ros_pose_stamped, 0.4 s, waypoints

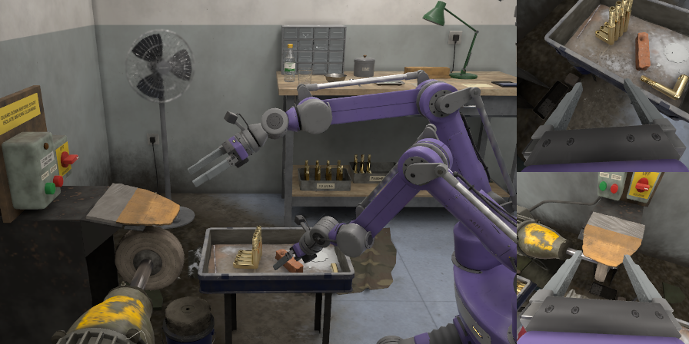R 698 -73 545, 83 24 -50, 28 -96 0, 80. L 450 -309 158, 42 -54 -73, -79 -61 0, 80. Camera 524 1063 971, 1 -94 -34, -100 -1 0
right_pose: {position: {x: 0.6976, y: -0.0727, z: 0.5446}, orientation: {x: -0.857, y: -0.120, z: -0.496, w: 0.071}}
right_gripper: {position: 0.0795}
left_pose: {position: {x: 0.4496, y: -0.3088, z: 0.1580}, orientation: {x: 0.836, y: -0.410, z: 0.328, w: 0.160}}
left_gripper: {position: 0.0800}

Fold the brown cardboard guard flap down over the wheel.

right_pose: {position: {x: 0.6871, y: -0.0760, z: 0.5518}, orientation: {x: -0.857, y: -0.120, z: -0.496, w: 0.071}}
left_pose: {position: {x: 0.4496, y: -0.3088, z: 0.1580}, orientation: {x: 0.836, y: -0.411, z: 0.327, w: 0.159}}
